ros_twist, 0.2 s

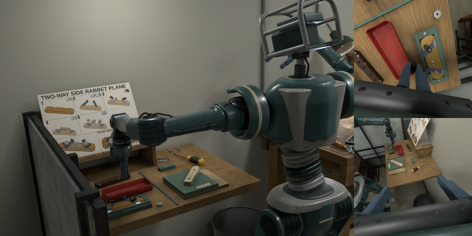R 466 -248 455, 14 81 -58, 99 -6 14, 110. L 357 552 119, 0 0 -100, -86 51 0, 13. Base. Camera -957 913 714, 88 -40 -27, -42 -90 -5

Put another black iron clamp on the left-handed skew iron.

right_twist: {linear: {x: 0.000, y: 0.000, z: 0.000}, angular: {x: 0.00, y: 0.00, z: 0.00}}
right_gripper: {position: 0.110}
left_twist: {linear: {x: -0.111, y: 0.209, z: 0.051}, angular: {x: -0.02, y: -0.01, z: 0.18}}
left_gripper: {position: 0.000}
cmd_vel: {linear: {x: 0.000, y: 0.000}, angular: {z: 0.00}}
